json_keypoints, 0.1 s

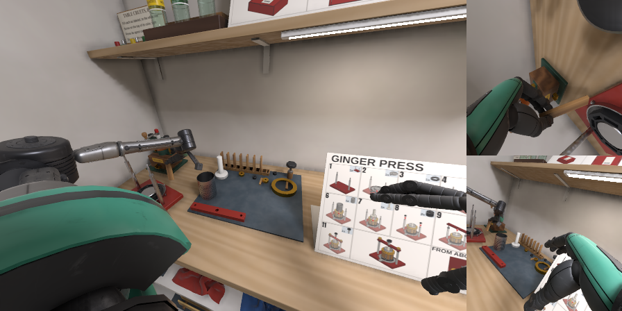R 375 1 272, -4 64 -77, 49 68 54, 96, tips 15 -12 123, 21 106 124, 4 106 125, -13 107 122, -28 104 102. L 301 715 151, -58 63 -51, -81 -51 29, 3, tips 15 -37 124, 23 -55 126, 6 -55 125, -10 -43 56, -22 -42 51. Base. Head 46 26. Camera 107 66 504, 58 64 -49, 71 -70 -7
{"right": {"points": [379.7, -76.3, 363.6, 346.1, -38.8, 240.2, 403.3, 40.1, 303.1], "thumb": [14.9, -12.0, 123.1], "index": [21.1, 105.7, 124.2], "middle": [4.0, 106.3, 125.3], "ring": [-12.5, 106.7, 121.6], "little": [-28.2, 104.4, 102.2]}, "left": {"points": [371.0, 638.5, 211.5, 291.4, 708.6, 154.1, 310.1, 720.5, 147.4], "thumb": [15.2, -36.7, 124.4], "index": [23.2, -54.8, 125.9], "middle": [6.0, -54.8, 125.4], "ring": [-10.2, -42.9, 56.0], "little": [-21.9, -41.5, 51.0]}, "base": [0.0, 0.0, 0.000], "head": [0.799, 0.452]}

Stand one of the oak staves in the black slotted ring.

{"right": {"points": [379.7, -76.2, 363.7, 346.0, -38.8, 240.3, 403.1, 40.1, 303.1]}, "left": {"points": [352.9, 681.0, 211.0, 262.7, 736.5, 153.7, 276.9, 749.1, 147.2], "thumb": [17.9, -51.6, 119.4], "index": [21.7, -47.2, 122.9], "middle": [5.5, -48.1, 122.3], "ring": [-10.6, -42.5, 55.6], "little": [-21.5, -41.5, 51.0]}, "head": [0.797, 0.450]}
